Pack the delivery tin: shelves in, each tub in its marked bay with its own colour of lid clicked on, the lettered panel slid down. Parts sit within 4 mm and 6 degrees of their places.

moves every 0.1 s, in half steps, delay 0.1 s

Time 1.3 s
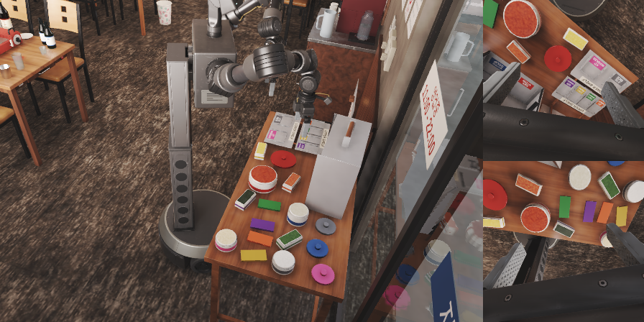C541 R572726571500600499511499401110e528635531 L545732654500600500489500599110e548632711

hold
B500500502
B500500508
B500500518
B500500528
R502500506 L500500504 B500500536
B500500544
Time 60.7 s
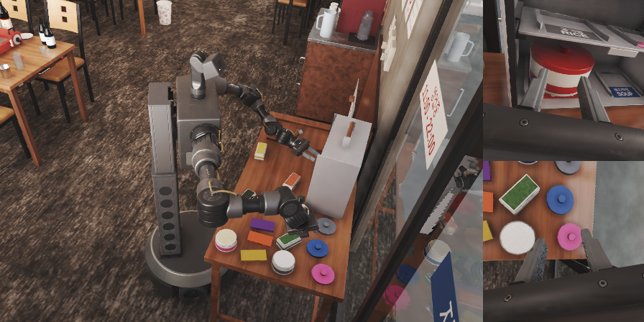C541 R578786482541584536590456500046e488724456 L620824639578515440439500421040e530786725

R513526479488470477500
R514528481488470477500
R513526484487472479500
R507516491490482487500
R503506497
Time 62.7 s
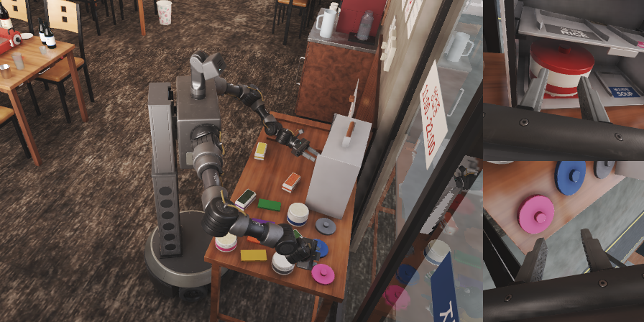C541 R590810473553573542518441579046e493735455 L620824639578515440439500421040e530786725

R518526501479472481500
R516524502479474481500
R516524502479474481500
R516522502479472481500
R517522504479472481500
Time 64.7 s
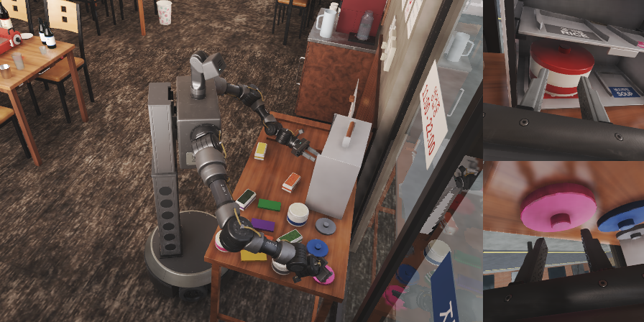C541 R606837477558570542442500581046e509764461 L620824639578515440439500421040e530786725

hold
R497510499498500501500
R496522500
R496528500
R497526499
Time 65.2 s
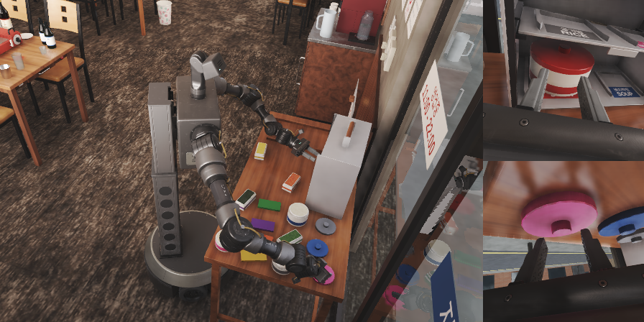C541 R606840477557571541442500581046e509765462 L620824639578515440439500421040e530786725

R500516500
hold
R498504501500500500460
R500504500500500500460
R500504500501500502460
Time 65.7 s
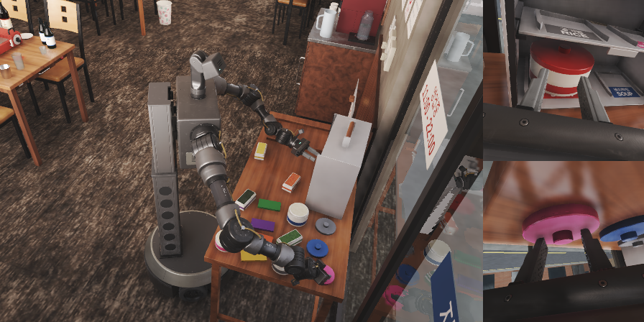C541 R606842477558570541442501581046e509767462 L620824639578515440439500421040e530786725

R498504501501500502460
hold
hold
R501504502
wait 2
R493476503500496500500
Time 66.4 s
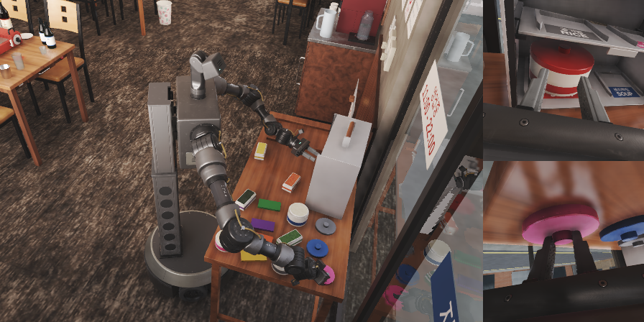C541 R606842476558571541442500581024e509767462 L620824639578515440439500421040e530786725

R482448508500492500500
R458420513500482500500
R434414523500470500500
R419414525500466500500
R415426529501464502500
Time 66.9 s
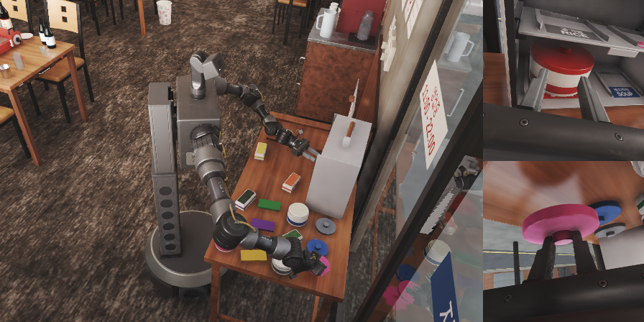C541 R596827480551571549430501572024e503755458 L620824639578515440439500421040e530786725

R405446533501464502500
R398464536500464500500
R391480541502464499500
R385490546502462499500
R384498549503464501500
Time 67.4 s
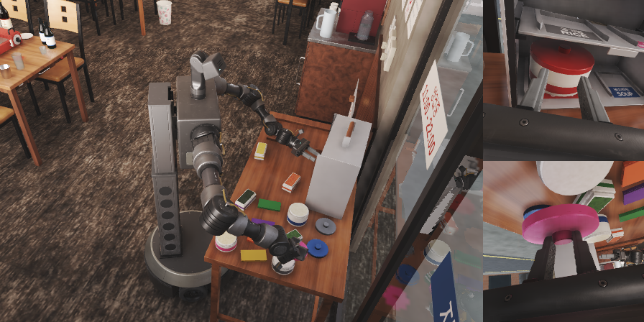C541 R571816490534571562412501547024e492733455 L620824639578515440439500421040e530786725

R384500549501464502500e474452504
R388498549500464500500
R389500551500464500500
R388506553501464502500
R391514554501462502500
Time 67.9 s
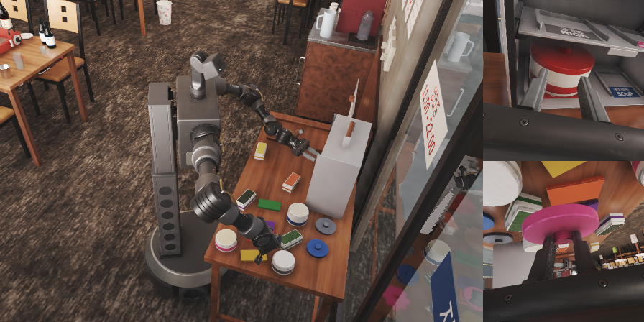C541 R542816503513571569402501517024e486720456 L620824639578515440439500421040e530786725

R391522556502462499500
R401526554502464499500
R437516535500476500500
R473506513
hold
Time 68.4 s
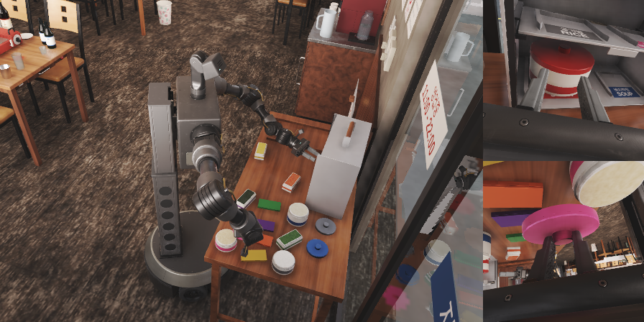C541 R520821515494571570400501491024e487717457 L620824639578515440439500421040e530786725

hold
R471512497499500507500
R440524497496500512500
R424530495495500513500
R429528495495500513500
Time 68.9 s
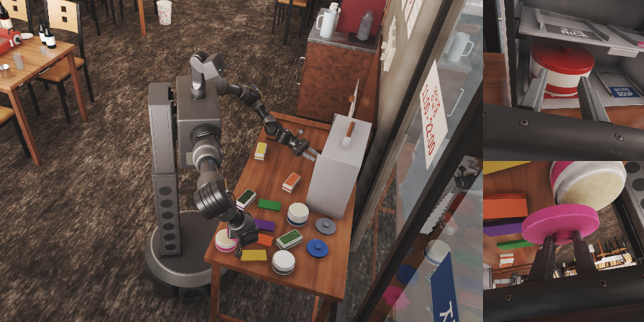C541 R512824514490572569401495490024e488717457 L620824639578515440439500421040e530786725

R451528497
R476526499
R486516497
R486506497
R487502499500500496500
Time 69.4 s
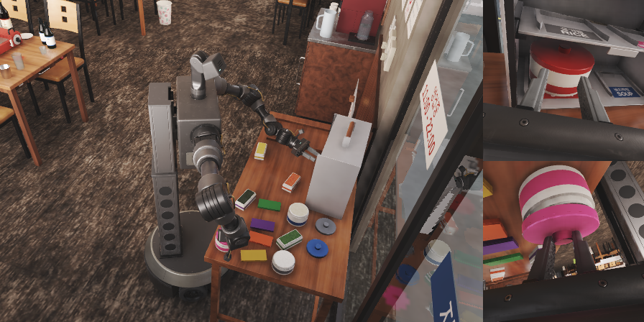C541 R502830514486572568401490490024e489719457 L620824639578515440439500421040e530786725

R491506499501500491500
R495510498501500487500
R497514499501500487500
R497510499501500491500
hold
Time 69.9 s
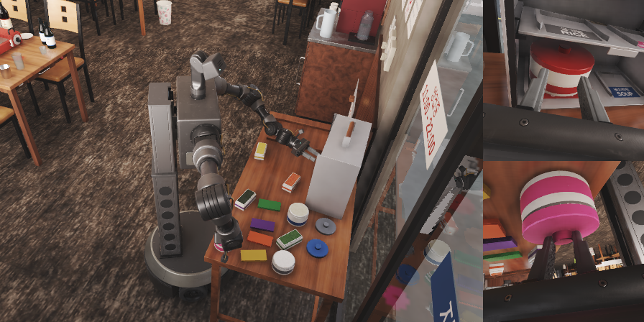C541 R501832513493572569400500490024e488719457 L620824639578515440439500421040e530786725

hold
R500512500
R500520500
R498528501
R498534501
